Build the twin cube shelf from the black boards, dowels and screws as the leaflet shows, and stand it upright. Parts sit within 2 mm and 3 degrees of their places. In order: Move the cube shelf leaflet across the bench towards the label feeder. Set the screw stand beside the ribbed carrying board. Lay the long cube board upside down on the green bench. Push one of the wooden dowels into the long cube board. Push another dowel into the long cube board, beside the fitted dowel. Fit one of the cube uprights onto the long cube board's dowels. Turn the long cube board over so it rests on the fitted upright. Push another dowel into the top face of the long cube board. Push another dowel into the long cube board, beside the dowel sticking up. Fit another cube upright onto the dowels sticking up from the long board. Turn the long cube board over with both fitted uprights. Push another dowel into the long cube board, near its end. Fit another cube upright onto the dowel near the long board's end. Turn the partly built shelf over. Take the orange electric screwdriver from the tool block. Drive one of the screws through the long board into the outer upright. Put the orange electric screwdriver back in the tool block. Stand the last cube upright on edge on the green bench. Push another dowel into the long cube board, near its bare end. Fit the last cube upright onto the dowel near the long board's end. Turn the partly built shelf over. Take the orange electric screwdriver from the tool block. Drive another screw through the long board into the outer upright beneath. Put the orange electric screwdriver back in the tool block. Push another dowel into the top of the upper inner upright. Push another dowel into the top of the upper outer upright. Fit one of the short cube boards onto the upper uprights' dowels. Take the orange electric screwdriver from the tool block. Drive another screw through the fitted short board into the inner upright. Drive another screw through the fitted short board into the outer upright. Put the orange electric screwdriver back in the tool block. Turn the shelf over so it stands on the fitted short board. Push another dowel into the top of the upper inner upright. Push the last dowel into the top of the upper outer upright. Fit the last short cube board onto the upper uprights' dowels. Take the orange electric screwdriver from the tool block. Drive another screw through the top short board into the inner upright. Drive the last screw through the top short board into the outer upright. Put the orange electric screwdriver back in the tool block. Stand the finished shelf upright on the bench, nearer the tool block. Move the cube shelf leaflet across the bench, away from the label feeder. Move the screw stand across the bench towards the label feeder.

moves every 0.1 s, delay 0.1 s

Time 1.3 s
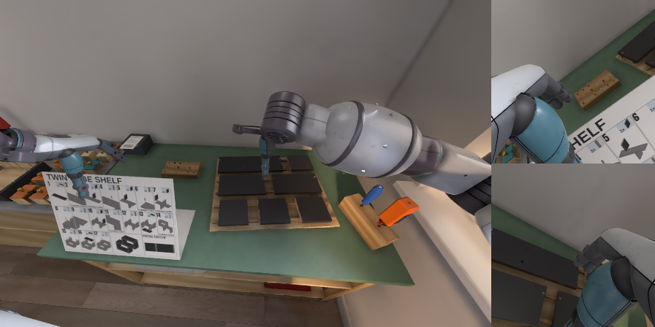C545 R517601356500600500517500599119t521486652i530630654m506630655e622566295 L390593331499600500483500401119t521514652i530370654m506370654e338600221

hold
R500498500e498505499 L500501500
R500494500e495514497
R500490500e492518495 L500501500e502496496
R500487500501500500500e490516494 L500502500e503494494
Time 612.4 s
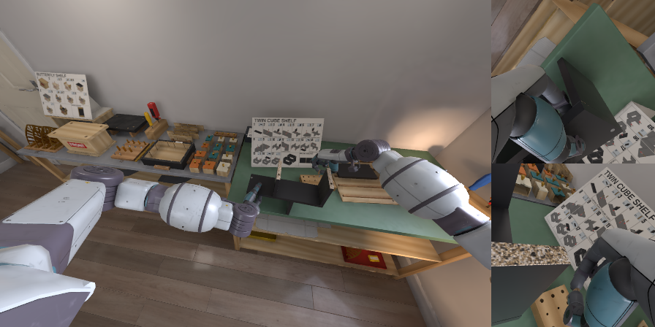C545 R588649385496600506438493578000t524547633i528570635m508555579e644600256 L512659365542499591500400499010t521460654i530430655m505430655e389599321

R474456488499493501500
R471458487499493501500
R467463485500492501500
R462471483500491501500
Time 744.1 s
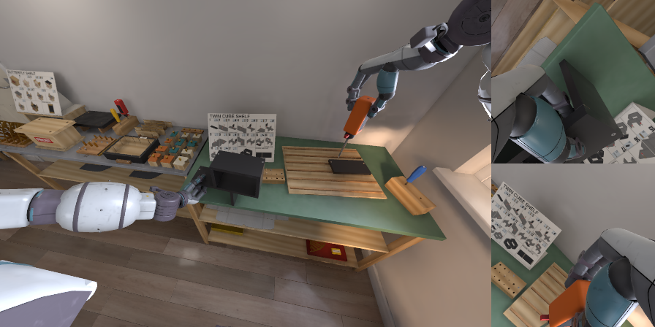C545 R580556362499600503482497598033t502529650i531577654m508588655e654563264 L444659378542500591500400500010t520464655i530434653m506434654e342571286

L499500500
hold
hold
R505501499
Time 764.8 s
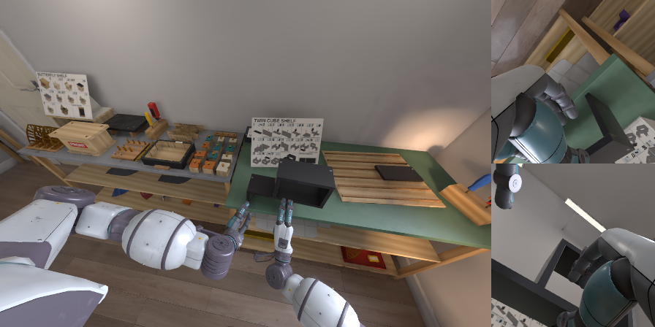C545 R539658340525499597500400499050t521523653i530593654m506593655e604650212 L497658336544500590500400500050t521478653i530407655m506407655e372603306

hold
hold
R502500503t500503500i500497500m500496500
R504500507t500504500i500496500m500495500
R506500513i500496500m500495500
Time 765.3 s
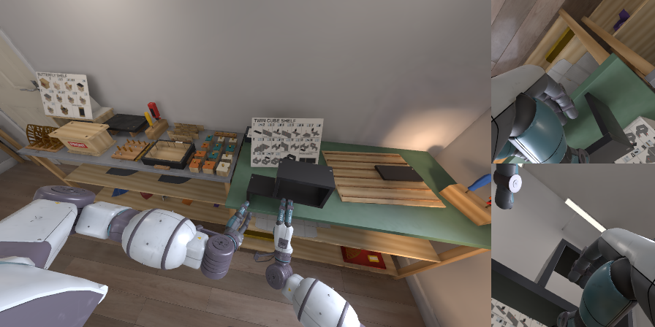C545 R540658341525499597500400499047t521524653i530591654m506591655e604650212 L497658337544500590500400500050t521478653i530407655m506407655e372603306

R507500519t500504500i500496500m500495500
R509500526t500503500i500496500
R509501530t500503500i500496500
R508501529t500499500i500501500
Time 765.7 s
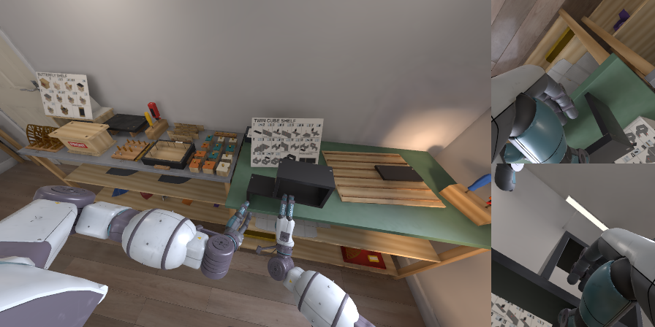C545 R542658348525498597500400498038t522528653i530587654m506586655e604650216 L497658337544500590500400500050t521478653i530407655m506407655e372603306

R507500525t500509498i500495499m500496499
R505500518t499500500i500499500m500499500
R503500512t500503500m500499500
R502500506t501512498i500492499m500496499
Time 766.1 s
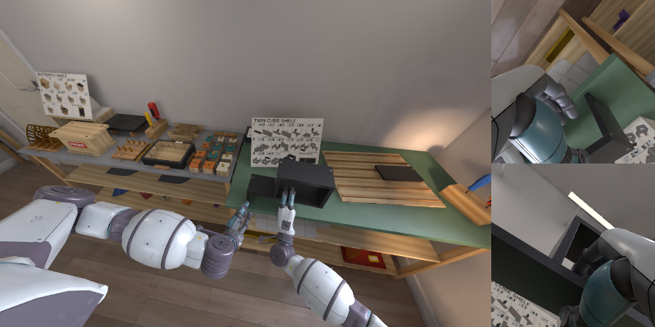C545 R545658359525498597500400498031t521532652i530583654m506583654e602650224 L497658337544500590500400500050t521478653i530407655m506407655e372603306

R501500503t500500501i500501500m500501500
R500500501
Ri500505501
hold
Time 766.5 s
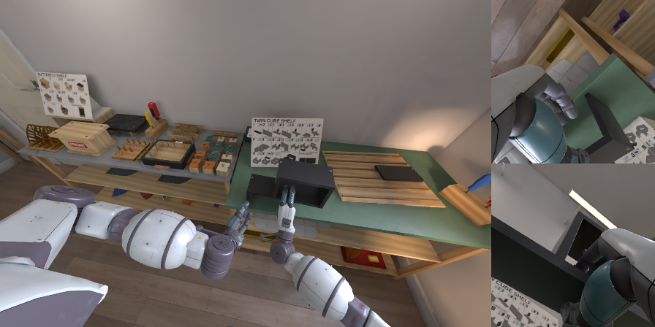C545 R546658360525499597500400499030t521533653i530584654m506584654e602650224 L497658337544500590500400500050t521478653i530407655m506407655e372603306

hold
Rt500505500i500498500m500497500
Rt500507499i500495500m500495500
Rt500507499
Rt500506500i500495500m500495500
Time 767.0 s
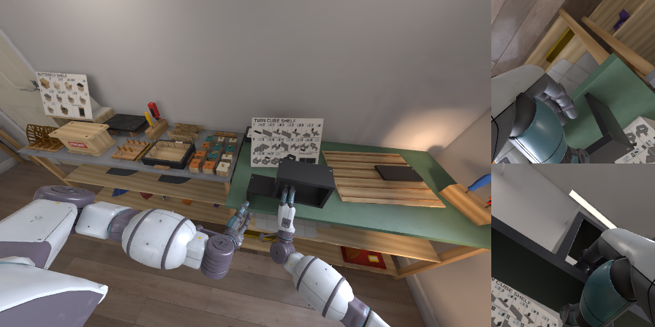C545 R545658360525499597500400499027t521535654i530583655m506582654e602650224 L497658337544500590500400500050t521478653i530407655m506407655e372603306

Rt500503500i500495500m500495500
Rt500503500i500495500m500495500
Rt500504500i500495500m500495500
Ri500495500m500495500
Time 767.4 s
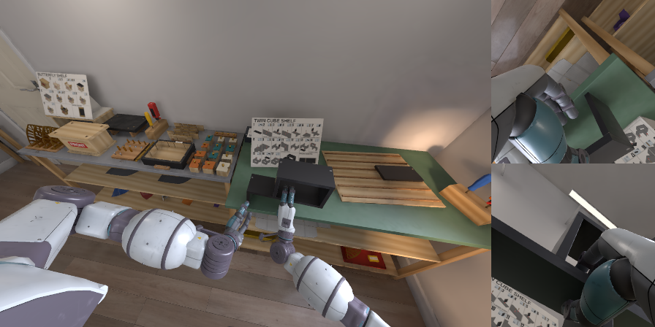C545 R545658360525499597500400499015t521541653i530576655m506576654e602650224 L497658337544500590500400500050t521478653i530407655m506407655e372603306

Rt500499500i500495500m500501500
Rt501506498i500496499m500498499
Rt502520493i500489495m500494497
Rt504532487i499481491m501489495
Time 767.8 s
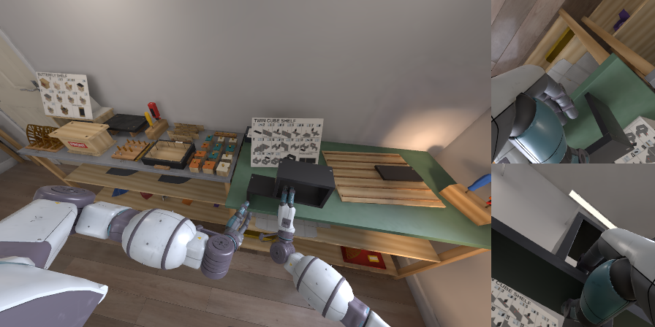C545 R546658360525499597500400499011t522542653i530573655m506574654e602650224 L497658337544500590500400500050t521478653i530407655m506407655e372603306

Rt504533486i499479491m501489495
Ri499479491m501489495
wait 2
R500497500
R500493500
R500486500500500498500
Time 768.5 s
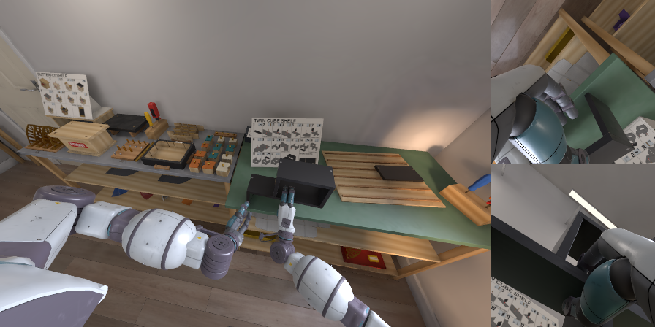C545 R546658360525499597500400499009t522544653i530573654m506573654e602650224 L497658336544500590500400500050t521478653i530407655m506407655e372603306

R500478500499500495500
R500472499498500491500 L500500499
R500468499497500488500
R500467499497499485500
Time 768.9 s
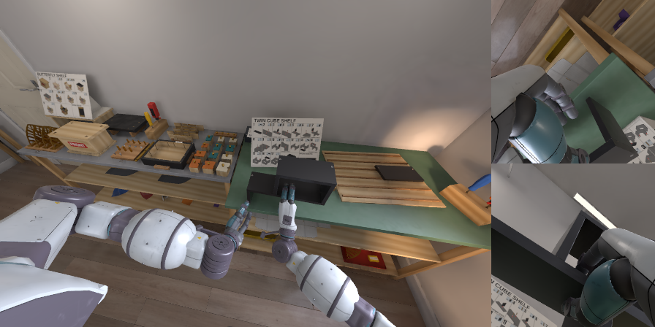C545 R545650360526499597491400502009t522542653i530571654m506572654e608647222 L497657336544500590500400500050t521478653i530407655m506407655e372603306

R501468500497499483500
R500473500496499481500
R500475500496499481500
R499478499496499482500t504534486i499482493
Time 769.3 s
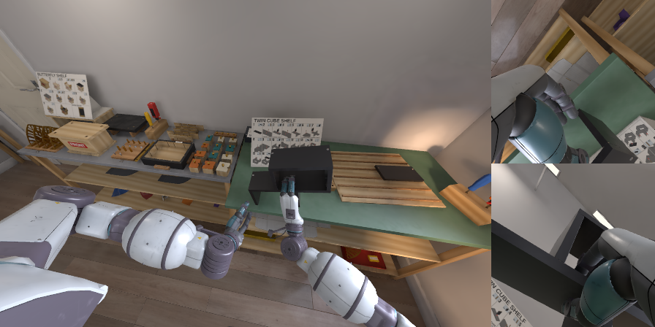C545 R545638360525499597467406507009t522542653i530570653m506572654e619641221 L497658336544500590500400500050t521478653i530407655m506407655e372603306

R500481499496499482500
R499484499496499482500
R500485500496499482500i500485493m500491496
R499488500496499482500
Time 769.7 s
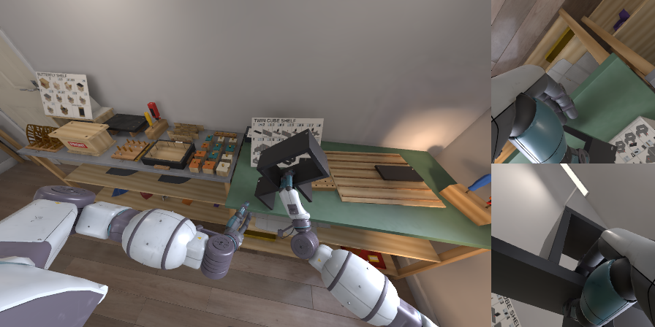C545 R545632360524499597446417512010t520541653i529568653m507573654e625636220 L497658336544500590500400500050t521478653i530407655m506407655e372603306

R499490500496499482500e518484501
R499492500496499482500t509536485i501487495m500486494e516485501
R500494500496499482500
R499496500495499483500
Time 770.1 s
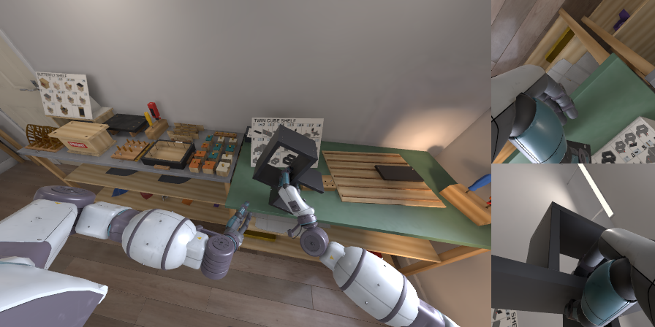C545 R544628360523498597423438517011t518541653i530567653m507576655e632629220 L497658336544500590500400500050t521478653i530407655m506407655e372603306

R499497500496499483500
R498496500496499483500
R498497500496500483500
R498496500496500483500t509536485i498487495
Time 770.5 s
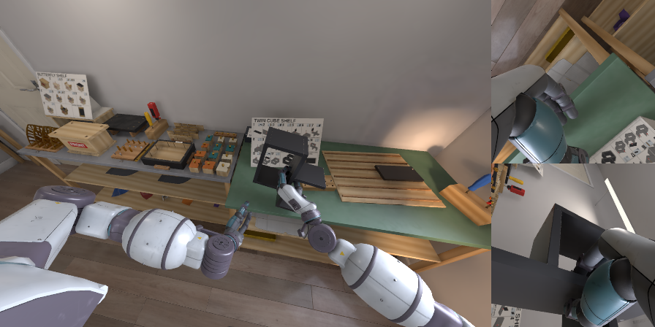C545 R544628361522499598410461520011t519541653i531568653m507576655e635626220 L497658336544500590500400500050t521478653i530407655m506407655e372603306

R498497500496499482500
R498496500496499482500
R498497500496499483500
R498497500496499483500
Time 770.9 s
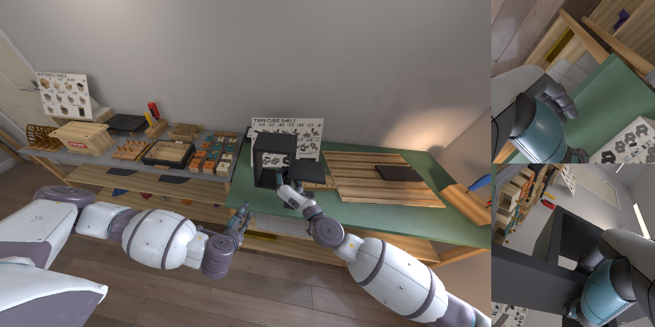C545 R543628361521499598403484521011t520542653i529569654m507575655e641620224 L497658336544500590500400500050t521478653i530407655m506407655e372603306

R498498500496500482500
R498498500496500482500
R498498500496499482500e511470529
R498497501495499482500
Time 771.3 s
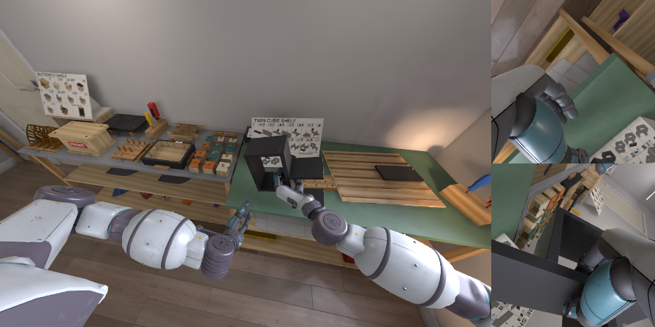C545 R542628361520499598403514520010t520542653i529570654m507576655e648605238 L497658336544500590500400500050t521478653i530407655m506407655e372603306

R498497501495500483500
R498498501496500483500t508534485i500484493m500485493
R498499500496500482500
R498498500496499482500
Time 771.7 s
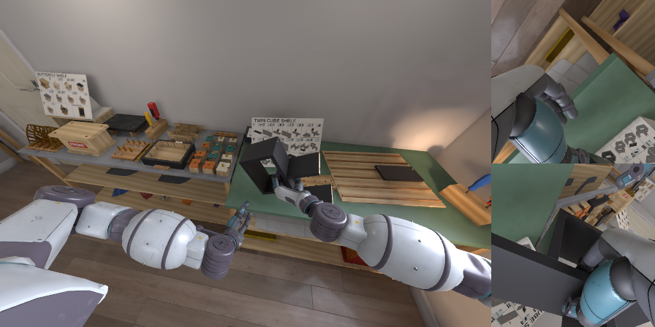C545 R542628361520500598409537518010t521543653i529571654m506576655e650598246 L497658336544500590500400500050t521478653i530407655m506407655e372603306

R497499500496499482500
R498501500496500482500t506532486i499481492e496486525
R498501500496500483500
R498502500496500483500
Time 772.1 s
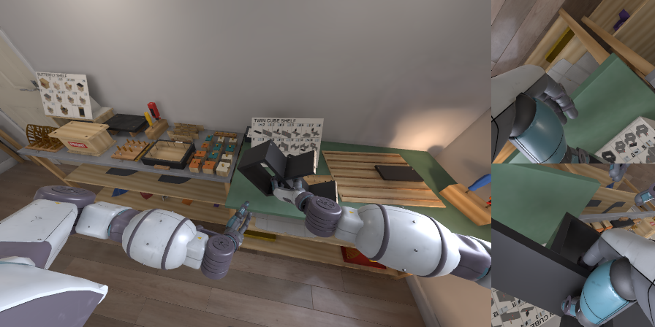C545 R541629361519500598422561515009t523545652i530573655m506576655e649591256 L497658336544500590500400500050t521478653i530407655m506407655e372603306

R498504500496500482500
R498506500496500482500
R498507501497501482500t504530487i499478491
R498508501497501482500e486498525
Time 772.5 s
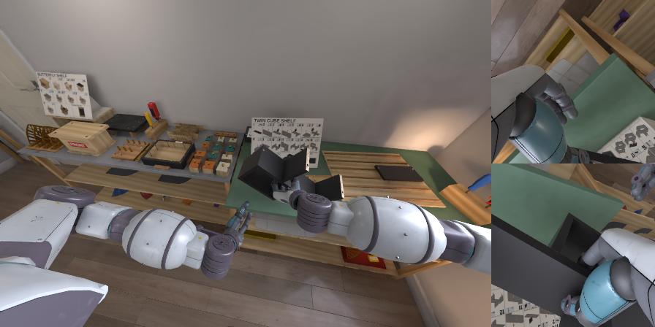C545 R540632362518501598443582509009t524546652i531574655m506575655e644588268 L497658336544500590500400500050t521478653i530407655m506407655e372603306

R498510500496500482500e485498525
R499510500496500482500e485499524
R499513500497501482500e483503522
R499514500497501482500e482504522
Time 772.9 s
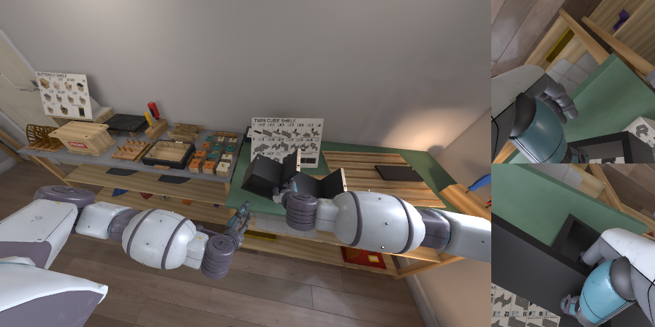C545 R540636361518502598464593505009t525545652i532574655m506575655e640588275 L497658336544500590500400500050t521478653i530407655m506407655e372603306

R499515500497500482500t502529487e481504521
R499516500497500484500e482505519
R499513500498501486500
R499508500498501489500
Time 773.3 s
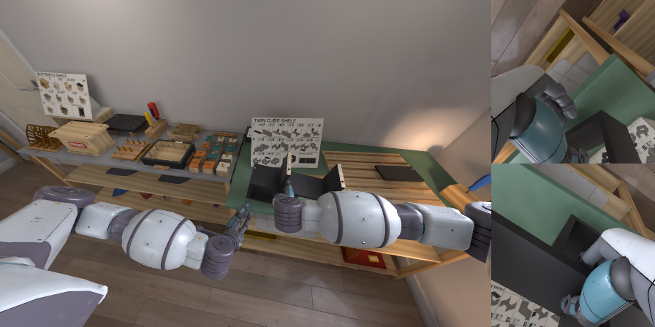C545 R540644361518502598491600500009t525546652i532574655m506575655e632589285 L497658336544500590500400500050t521478653i530407655m506407655e372603306

R499505499499501493500
hold
R500500499500500499500t501529488
hold
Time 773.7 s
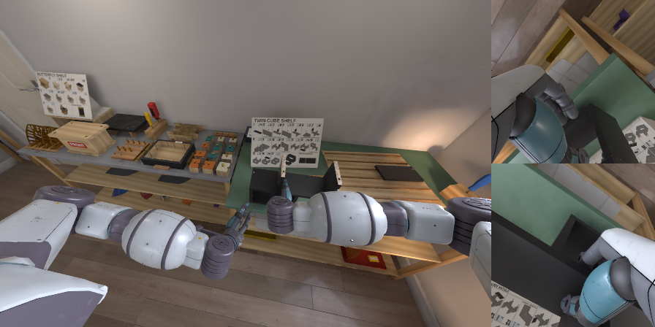C545 R539646361519502598499600498009t525546652i532574655m506575655e629590286 L497658336544500590500400500050t521478653i530407655m506407655e372603306

hold
hold
hold
hold
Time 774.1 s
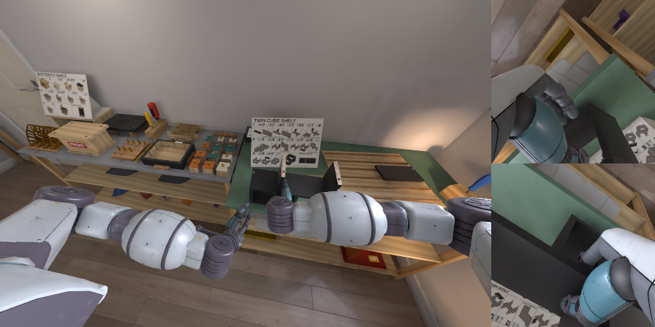C545 R540647362519502598499600498009t524546652i532574655m506575655e629590286 L497658336544500590500400500050t521478653i530407655m506407655e372603306

hold
Rt500529488m501485493
hold
R499498500
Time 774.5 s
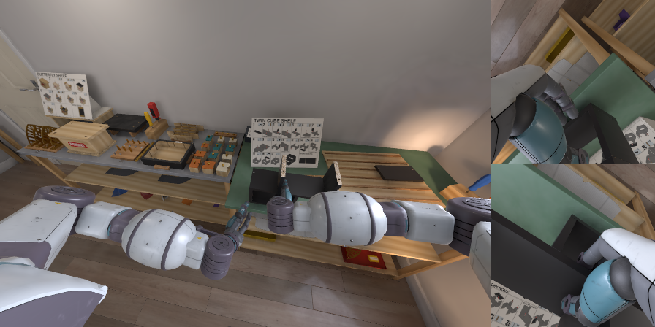C545 R540647362519502598499600498009t524546652i532574655m506575655e629590287 L497658336544500590500400500050t521478653i530407655m506407655e372603306

R498499500498500500500
R497500500496500500500
R495501500495501500500
R495503501494501500500t499528488
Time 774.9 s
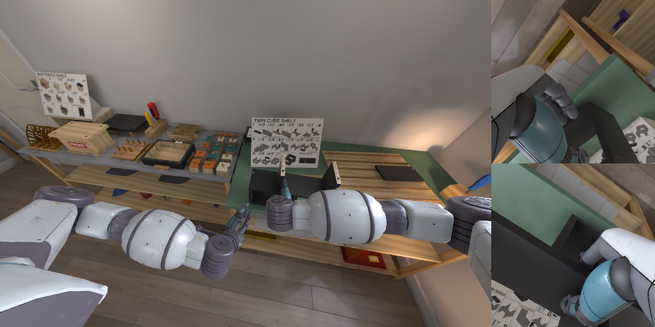C545 R539647362519506598499600494009t524546653i532574655m507575655e629590287 L497658336544500590500400500050t521478653i530407655m506407655e372603306

R495505501494500501500
R497506501496500501500
R499507499498500500500
R500506499
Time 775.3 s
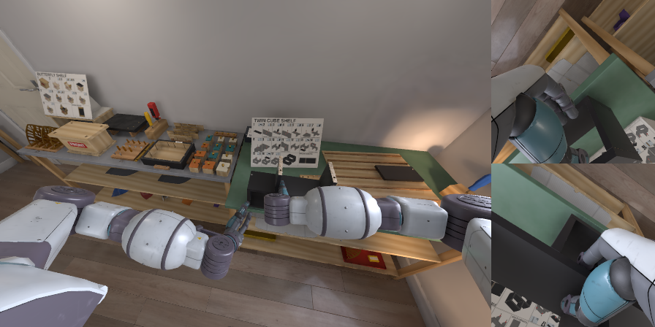C545 R537651362519514597497599487009t524546653i532574655m507575655e627591289 L497658336544500590500400500050t521478653i530407655m506407655e372603306

R500505499
R499504499
R500503499
R500501499
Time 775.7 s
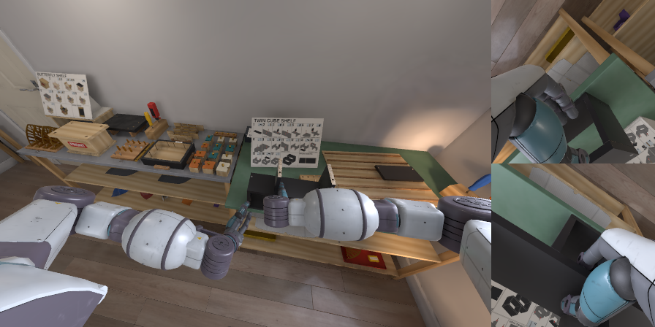C545 R537654362519513597498599487009t524545653i532574655m507575655e627592289 L497657336544500590500400500050t521478653i530407655m506407655e372603306

Rt498529488
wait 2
R500501500t498523491i498484494m500489495
Rt499508497i499495498m500497498
R500500500t500500499i500501500m500501500
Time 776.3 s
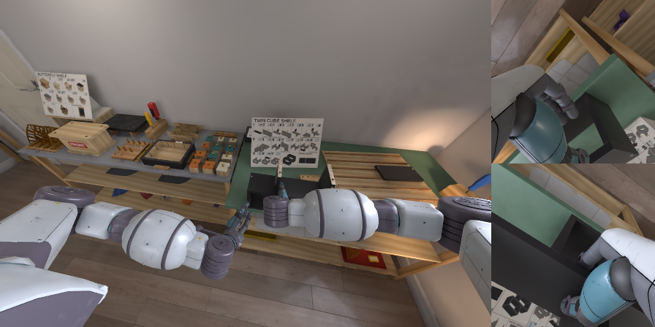C545 R537654362519513597498599487009t524544653i531573654m506574654e627592289 L497658336544500590500400500050t521478653i530407655m506407655e372603306

R499499499500500500500t501500500
R499498496t500501500i501501500m500501500
R498498492t500501500i500501500m500501500
R497497483t500498500i500503500m500503500
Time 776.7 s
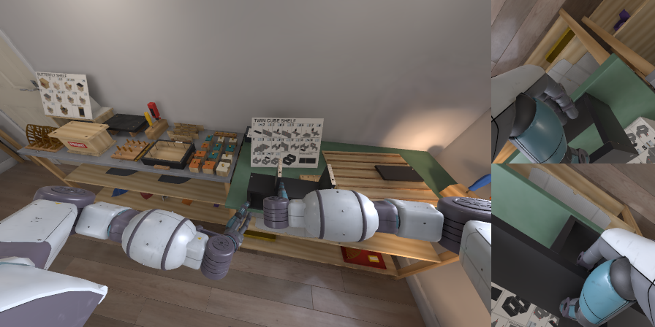C545 R537654361519513597498599487014t524542653i532576655m506576655e627593288 L497658336544500590500400500050t521478653i530407655m506407655e372603306

R495496475t499493500i500507500m500507500
R493494466t498489499i499511499m500511499e500505496
R492494461t498488500i499514499m500515499e498507496
R492495461t498488500i498512500e497509496
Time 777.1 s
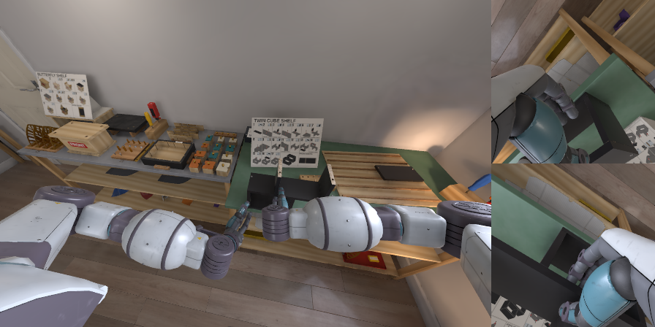C545 R534652348519513597498599487034t523532653i531587654m506587654e627595287 L497658337544500590500400500050t521478653i530407655m506407655e372603306

R493496464t499490500e497510496
R494496473t499494500i499502500
R496498482
R498499492
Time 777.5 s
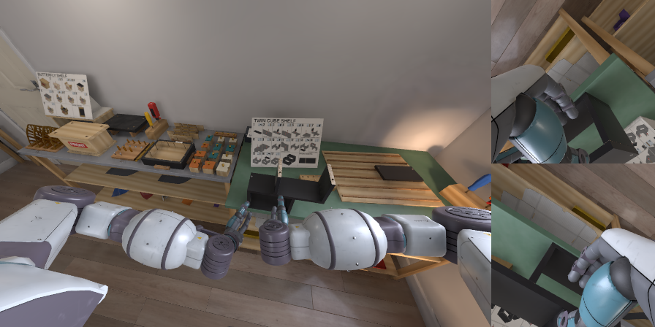C545 R532651337519513597498599487050t521523653i530593654m506594654e626598286 L497658337544500590500400500050t521478653i530407655m506407655e372603306

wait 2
R500500500
hold
Rt500496501i500506502m500494498
Rt500485502i497518503m500476485
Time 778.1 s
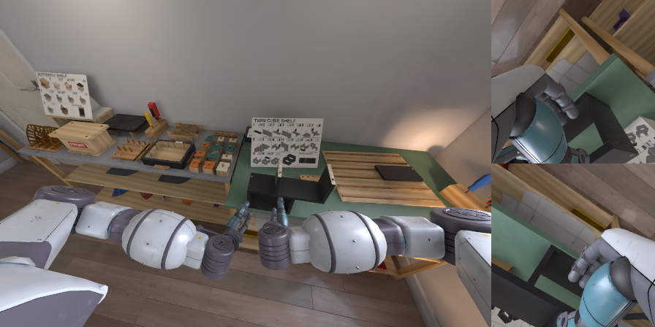C545 R532651336519513597498599487051t521523653i529593654m506594654e626599285 L497658336544500590500400500050t521478653i530407655m506407655e372603306

Rt500473501i494527501m501467465
Rt500470498i493528497m502469447
Rt500478497i495519496m502483460
hold
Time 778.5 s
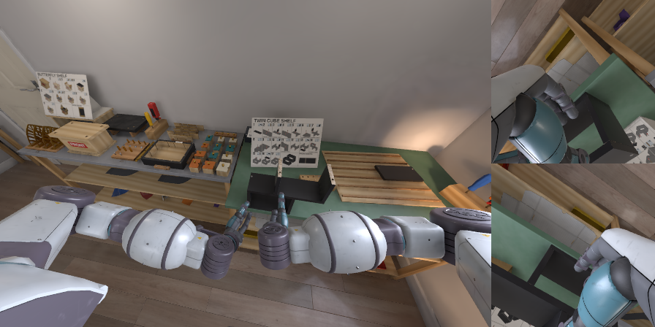C545 R532651336519513597498599487076t521494654i523624655m508556609e626599285 L497658336544500590500400500050t521478653i530407655m506407655e372603306

Rm500498492
Rm500500494
R500499500t500501500i499498500
R500495501499501501500t500504501i499495501
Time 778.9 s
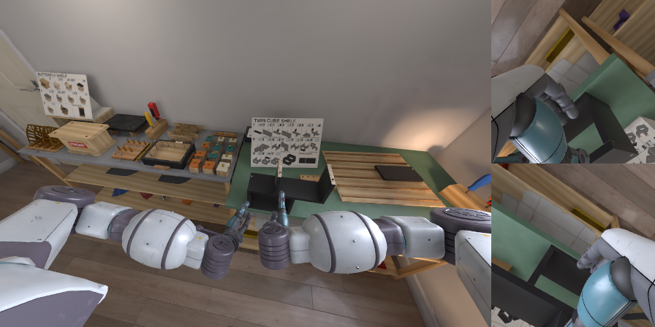C545 R532651336519513597498599487084t521487652i522628653m508554594e626599285 L497658336544500590500400500050t521478653i530407655m506407655e372603306

R501490502497502503500t500507501i499492501
R501480503495505506500t500510501i500493500
R502472504492507509500t500511501i500494499
R502465506490508511500t500511500
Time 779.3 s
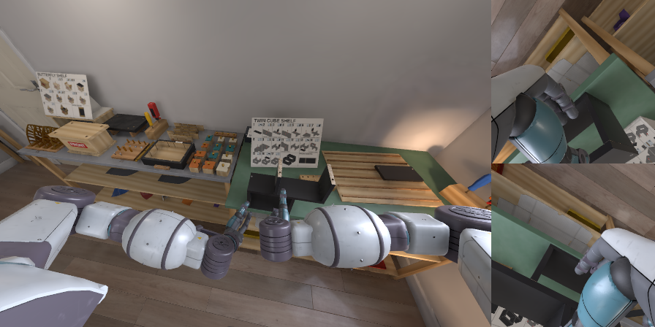C545 R532645336523519595491598482069t521496653i521615656m508554593e627597286 L497658336544500590500400500050t521478653i530407655m506407655e372603306

R502461507488509512500t500511500i500495499
R502458508488510512500t500510500i500493500
R502458508488510512500t500508498i500491496
R503459508488510512500t501509492i501490491
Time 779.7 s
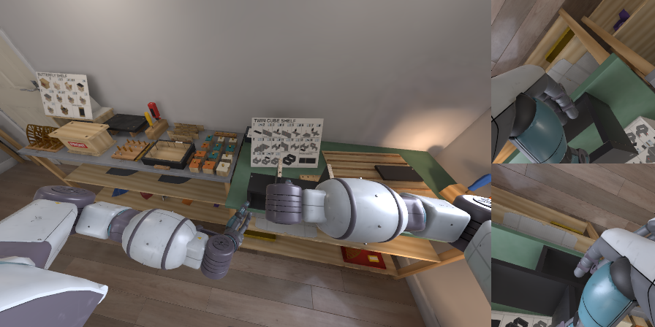C545 R533630338530539587472591469052t521509654i521608655m508554593e629590287 L497658337544500590500400500050t521478653i530407655m506407655e372603306

R504460509488510512500t502510486i502491487e506478506
R506461510488511512500t502510482i502491484
R507462511488511512500i502491489
R507464511488511512500t501507493i502491494
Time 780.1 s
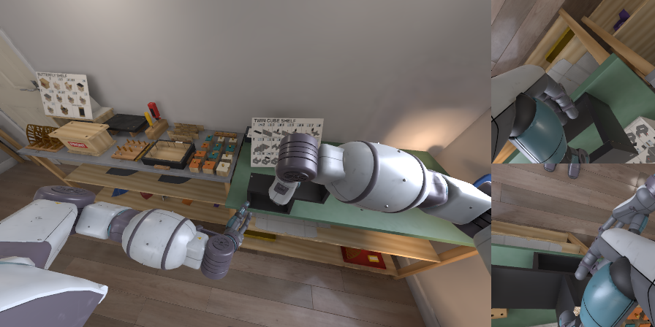C545 R535613341533561572450576459030t524523636i524592637m508554593e632580289 L497658336544500590500400500050t521478653i530407655m506407655e372603306

R507465511489512511500t500508498i501490499
R508466511488512511500t500511499i501490499
R508467512488512511500t500508500i501490500
R510470514489512511500i501495500
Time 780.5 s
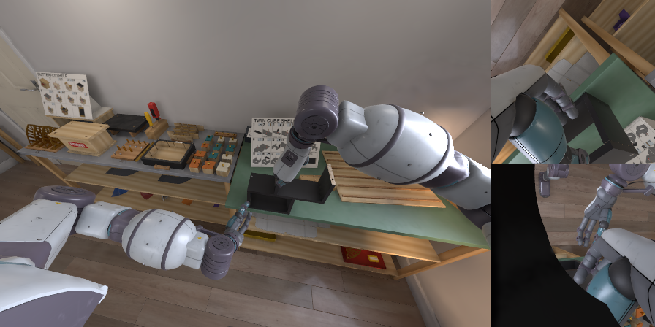C545 R538599345532577555432559457014t524533633i526580635m508554593e633575290 L497658336544500590500400500050t521478653i530407655m506407655e373603306

R513474515489513510500t500505500i500495500
R516476516489513510500t500507500i500497500
R517479516490513510500t500498499i500496499
R518482517491514510500t501504497i502491496m500500497
